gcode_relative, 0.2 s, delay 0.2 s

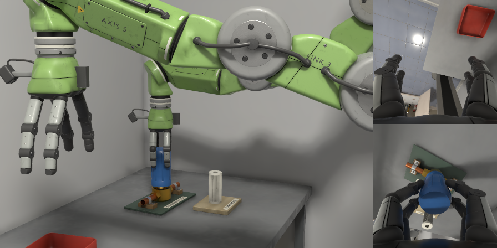R 605 -445 983, 0 0 -100, 16 -99 0, 39, tips 19 -27 146, 18 28 146, -18 28 146, -18 -27 146. L 619 179 1144, 0 0 -100, 0 -100 0, 126, tips 18 74 147, 18 -74 147, -18 -74 147, -18 74 147. Base. Camera 297 887 1318, 17 -97 -17, -98 -17 0

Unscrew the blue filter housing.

T1 G91 G1 X-0.3 Y0.8 Z0.3 A-0.4 B0.0 C-0.4 S43.0
T1 M100 (thumb) 0.2 -1.7 0.1
T1 M100 (index) 0.0 3.5 0.2
T1 M100 (middle) 0.0 3.5 0.3
T1 M100 (ring) 0.0 -2.1 0.0
